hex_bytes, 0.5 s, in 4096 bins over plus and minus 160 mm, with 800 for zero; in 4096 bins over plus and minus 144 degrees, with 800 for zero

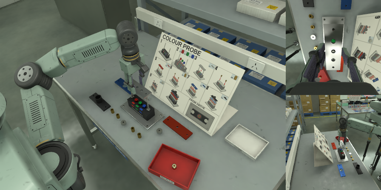R -100 646 683, 0 100 0, 75 0 66, 44. Base. Camera 820, -8 72 69, 99 11 0

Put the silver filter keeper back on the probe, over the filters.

7FF80389A800800800AF3800800800
